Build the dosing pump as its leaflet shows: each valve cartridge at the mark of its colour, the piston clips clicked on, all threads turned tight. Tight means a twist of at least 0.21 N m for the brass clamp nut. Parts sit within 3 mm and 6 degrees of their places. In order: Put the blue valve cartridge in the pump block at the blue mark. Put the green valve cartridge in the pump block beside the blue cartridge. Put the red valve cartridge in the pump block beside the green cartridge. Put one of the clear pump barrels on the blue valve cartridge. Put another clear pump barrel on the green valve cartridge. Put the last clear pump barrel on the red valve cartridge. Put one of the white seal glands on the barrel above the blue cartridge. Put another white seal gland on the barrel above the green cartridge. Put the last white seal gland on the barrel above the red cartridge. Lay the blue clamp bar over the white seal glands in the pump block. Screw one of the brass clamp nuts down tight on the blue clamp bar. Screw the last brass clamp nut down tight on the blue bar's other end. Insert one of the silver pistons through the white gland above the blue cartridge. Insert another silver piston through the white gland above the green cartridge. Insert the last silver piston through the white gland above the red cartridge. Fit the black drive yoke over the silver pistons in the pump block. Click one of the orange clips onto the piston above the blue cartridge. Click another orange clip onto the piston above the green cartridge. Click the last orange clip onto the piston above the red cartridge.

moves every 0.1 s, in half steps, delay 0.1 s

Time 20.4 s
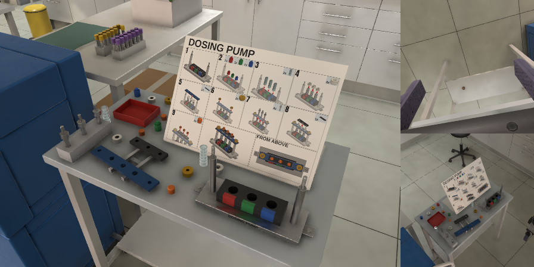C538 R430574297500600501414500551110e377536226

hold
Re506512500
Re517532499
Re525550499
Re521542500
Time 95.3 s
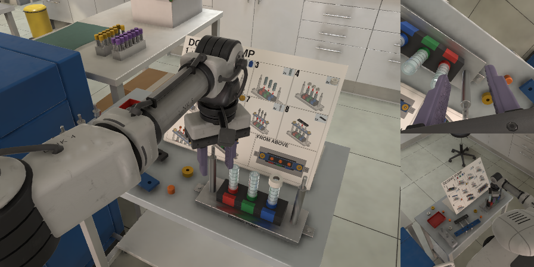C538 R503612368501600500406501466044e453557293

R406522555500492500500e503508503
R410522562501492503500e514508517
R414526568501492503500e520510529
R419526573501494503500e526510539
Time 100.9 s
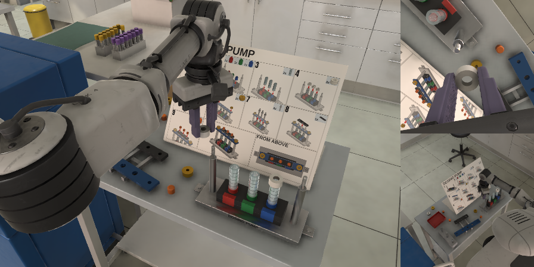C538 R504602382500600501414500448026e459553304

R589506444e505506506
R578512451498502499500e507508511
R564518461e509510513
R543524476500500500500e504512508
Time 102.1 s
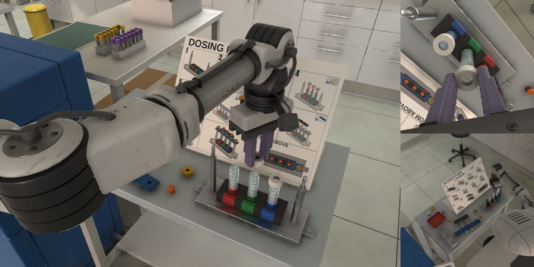C538 R525610370505600492414500449026e461556308

R496530505467500479500
R499526504467498479500
R499520502468500482500e510482535
R499512502479500487500
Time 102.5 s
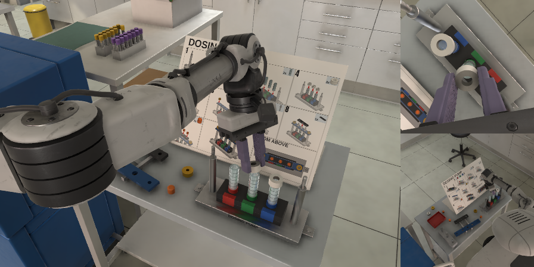C538 R525615370518594471414500448026e463554312

R500506500
R501502496
R502502494
R504502493
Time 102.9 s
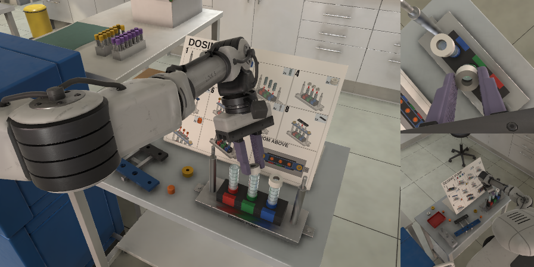C538 R525616370521591465414500449026e464552316

R504500493501500503500
R504500495514500509500
R501502498527500515500
R501504498532500518500
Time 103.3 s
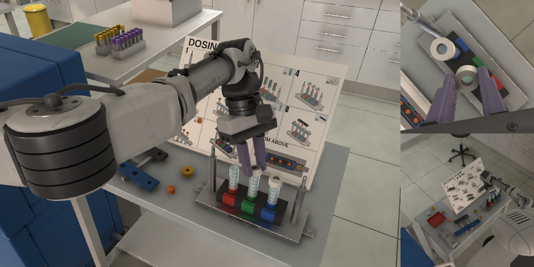C538 R526616369518594471414500449026e463553314

R500504500533500521500
R499506502533500521500
R499506502532500518500e494524479
R499506502521500513500
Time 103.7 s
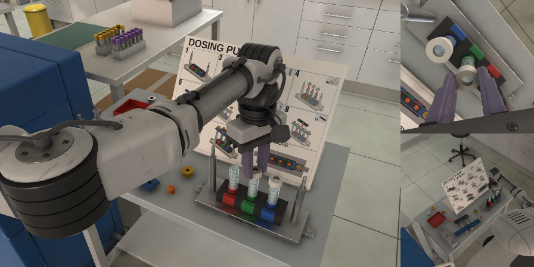C538 R526617369504600494414500448026e461560308

R500502500
hold
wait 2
R498502499500500500511
hold
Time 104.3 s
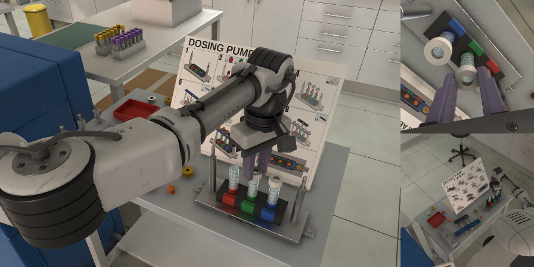C538 R526618369500600501414500448026e461561306

R500502500
hold
hold
hold
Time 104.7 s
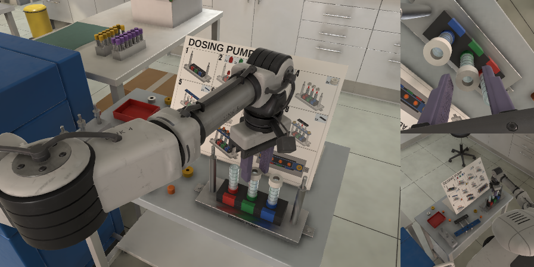C538 R526618369500600501414500448037e461562306

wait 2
R500484500
R497466503500500500507
R489450515
R475444532
R456450554e504470514
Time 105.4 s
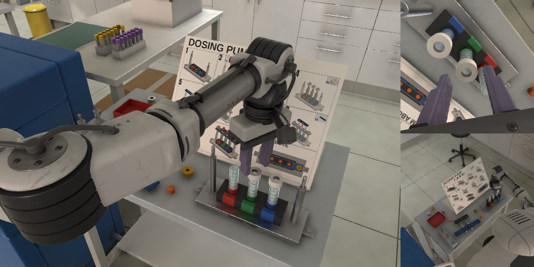C538 R525612370500600501414500448044e461559306

R441460570e505472518
R427474580500498500500e506480521
R423488581500494500500e509490526
R420500582500494500500e511496531
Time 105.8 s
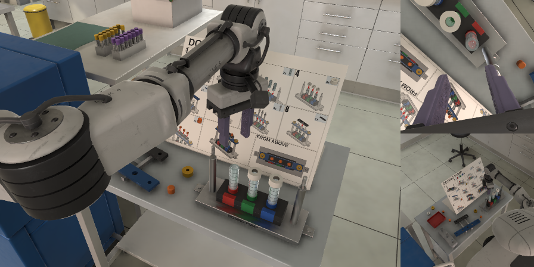C538 R513604383500600500415500448044e462554309

R420506582500494500500e512498535
R420514582500494500500e515502540
R420522582500492500500e516508545
R423526581502492501500e516510551
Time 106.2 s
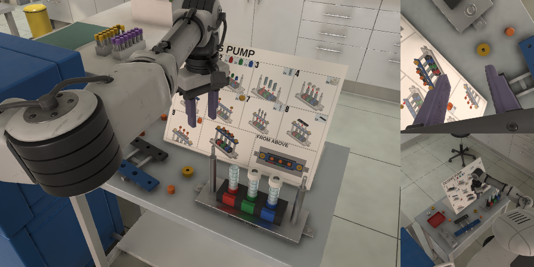C538 R497605400500600500417500444044e464553316

R425530581501492503500e515512559
R429534583499492502500e515514565
R430538585500492500500e514516571
R434540586500492500500e510516576
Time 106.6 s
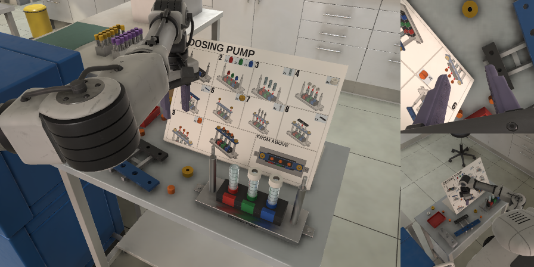C538 R481611417500600500420500440044e467556328

R437540587500494500500e508520582
R445540592502494501500e503520587
R448540595502492501500
R455538597501492498500
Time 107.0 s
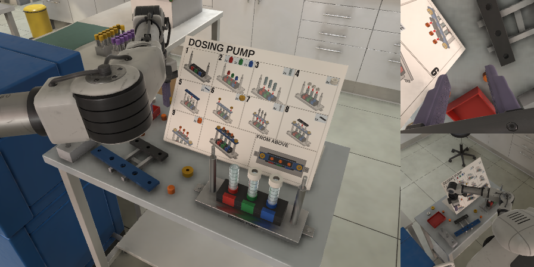C538 R468619435500600500423499436044e468559345

R460536603501492498500
R466534605500494500500e480518607
R473532607500494500500e471516606
R482526607501494498500e463514606
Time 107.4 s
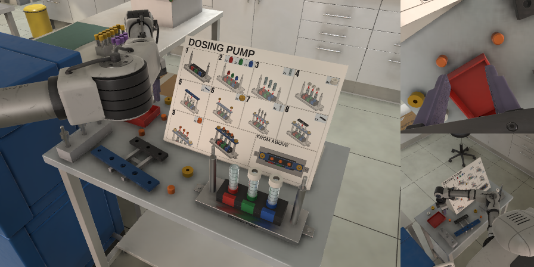C538 R459627456500600499427499432044e465564366

R486526607501494498500e456516604
R493518598502494501500
R499516584502496501500
R504514562
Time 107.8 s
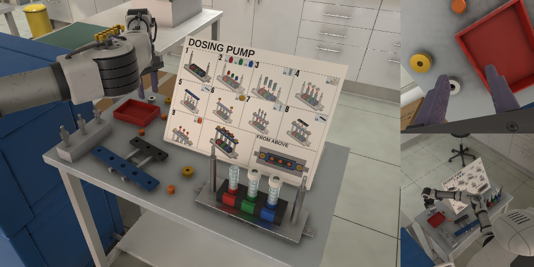C538 R456632478500600499430499429044e456567388

R504514543
R504508522
hold
R502500501
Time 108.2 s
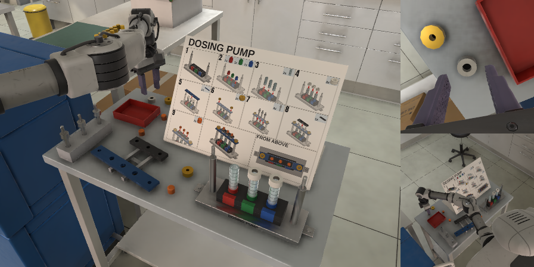C538 R456634488500600500430499428044e450570398

hold
R500502500
R500514500
R498526499
R498534499
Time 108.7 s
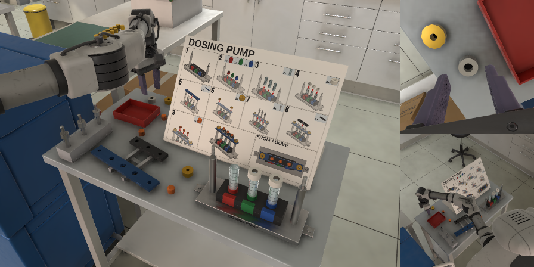C538 R456635488500600500430500428044e450570398

R500534500501498498500
R500530500
R500524500500500500475e497504501
R500514500
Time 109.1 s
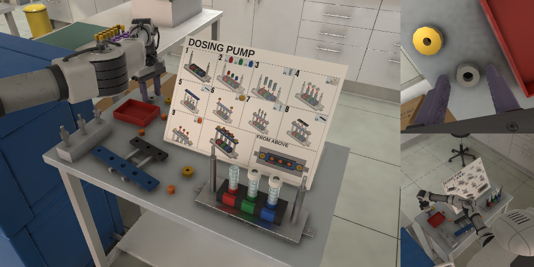C538 R456642488501600500431500428044e449574398

R500506500
hold
R500502500
hold
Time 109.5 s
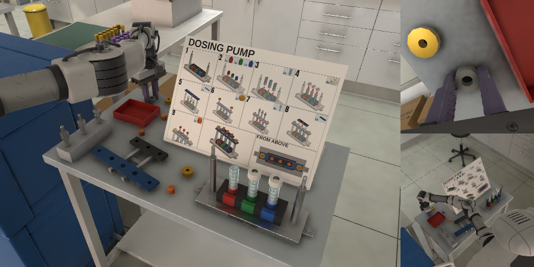C538 R456644488500600500430500428027e449574398

R502502501500500500492
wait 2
R500488500
R501472498
R501452490
R503440476
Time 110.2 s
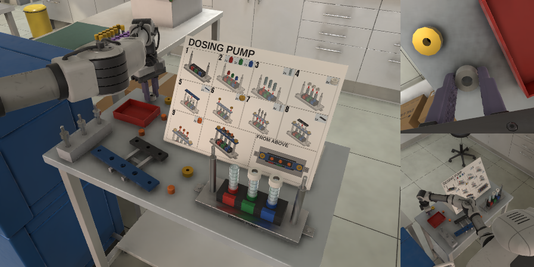C538 R456639487500600500430500428027e450572397

R508434454
R514434433e544460432
R519438418e547460416
R522444408499500502500e545464409
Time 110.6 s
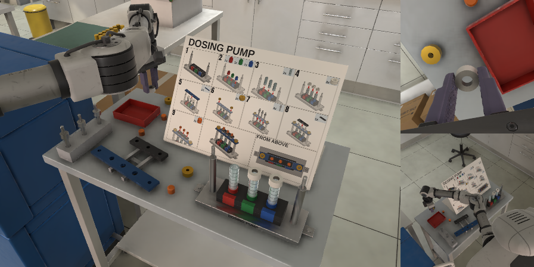C538 R459626474501600500431501428027e459564384

R526452403
R530456403
R534460404
R538462403e521476406
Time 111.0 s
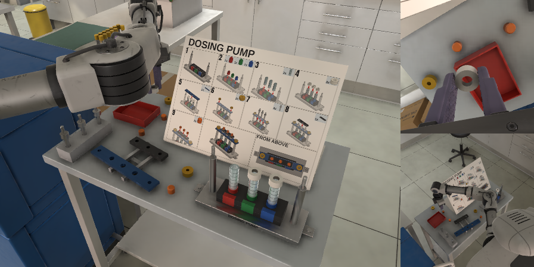C538 R464617457501600501431501428027e465560369

R542464404e514476406
R546466403e510480407
R550470405e505486409
R554474406e499486414
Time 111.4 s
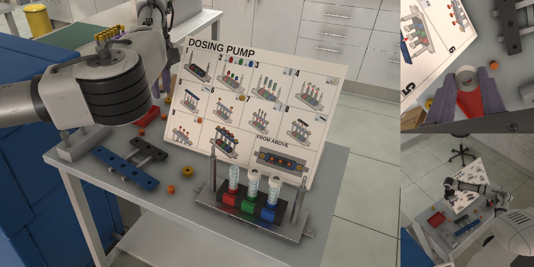C538 R474609435500600500431501428027e468555345

R555476408
R559478411
R561482412
R564484413e488494431
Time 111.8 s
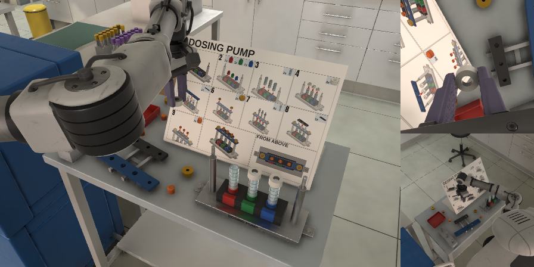C538 R486605416500600500431500428027e467554328

R565486411e486492437
R565490411e485494441
R567494412e485500447
R567496412e486502452
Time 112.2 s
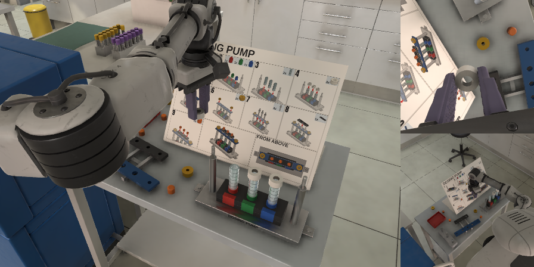C538 R500603398500600500431500428027e464554316

R563500413e484502455
R558504415
R551508424499500502500
R541512435
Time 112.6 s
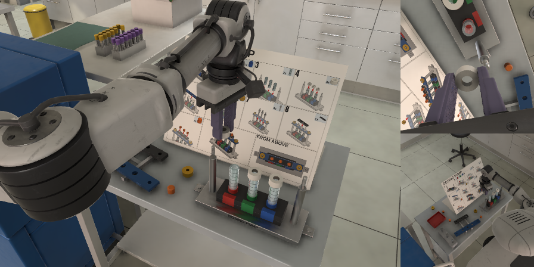C538 R511603383500600500431500428027e461554309

R526520456
R514524475
R505518491
hold
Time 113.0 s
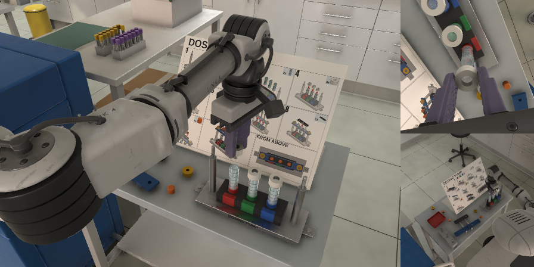C538 R516607375500600500431500428027e460557305

R500500500
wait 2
R497512503489500488500e499486502
R494524506478500476500e502478507
R491530508473500471500e503478511
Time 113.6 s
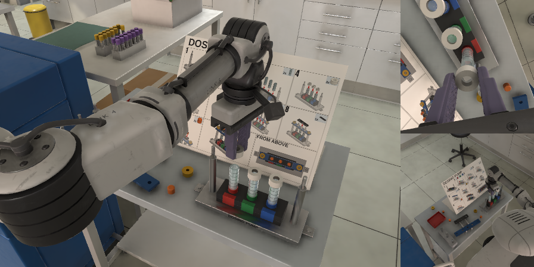C538 R516608374502600498431500428027e460557304

R494530505473500471500e505482516
R497526501473500473500e506482521
R499520502475500473500e507486523
R499514502484500483500e507490519
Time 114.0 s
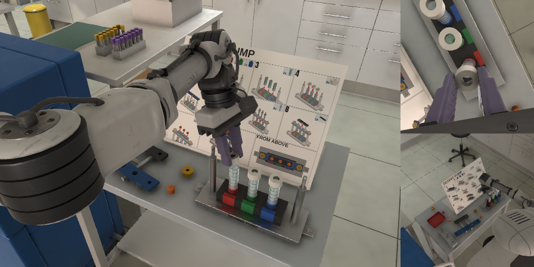C538 R515614375522595478430500428027e461553308

R500508500
R503502497
R506500495
R506500494
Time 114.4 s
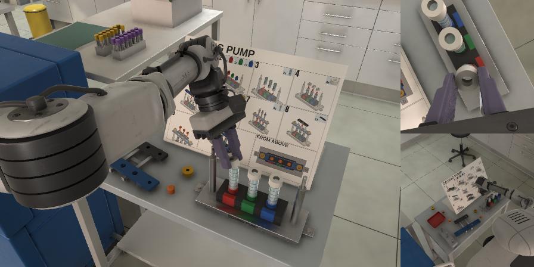C538 R515616375529591472430500428027e461552310

R506500494501500503500
R504502495511500512500
R503504499521500521500
R500506500525500527500
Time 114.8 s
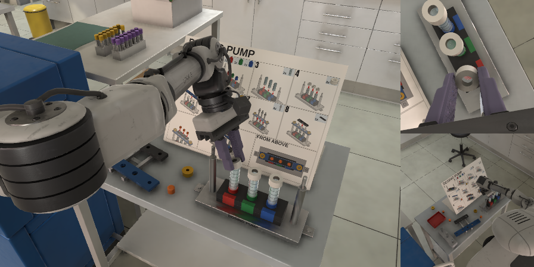C538 R516616374526593474430500428027e461553309

R500506500527500527500
R497506501527500527500
R497508501525500527500
R499508502517500518500
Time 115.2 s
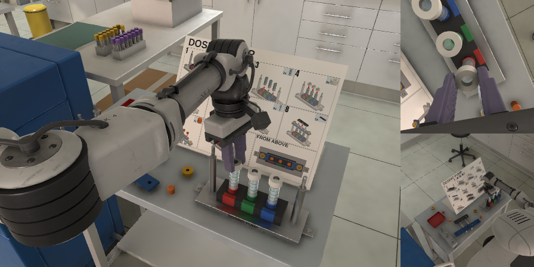C538 R516617374508599493430500428027e460559304

Re497506495
hold
R500506500
R500504500
